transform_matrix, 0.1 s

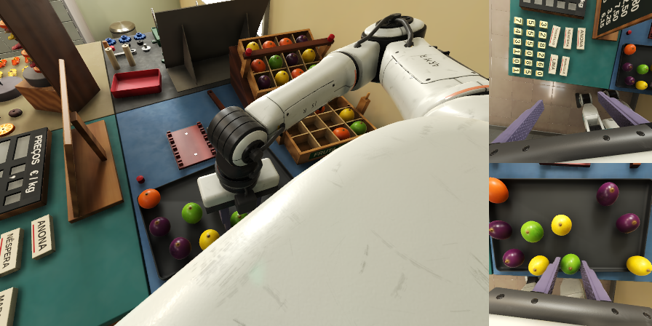R 287 -182 47, 0 0 -100, -37 -93 0, 47. L 364 249 279, 0 0 -100, 0 -100 0, 128. Base. Head -42 52. Camera 126 -50 515, 46 -41 -79, -67 -74 0
right matrix: 0.928 -0.374 0.004 0.287 -0.374 -0.928 0.001 -0.182 0.003 -0.003 -1.000 0.047; gripper: 0.047
left matrix: 1.000 0.002 0.000 0.364 0.002 -1.000 -0.001 0.249 0.000 0.001 -1.000 0.279; gripper: 0.128
base: 0.000 0.000 0.000
head: -0.732 0.908

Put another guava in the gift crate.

right matrix: 0.927 -0.374 0.004 0.289 -0.374 -0.927 0.001 -0.190 0.003 -0.002 -1.000 0.072; gripper: 0.046
head: -0.730 0.908
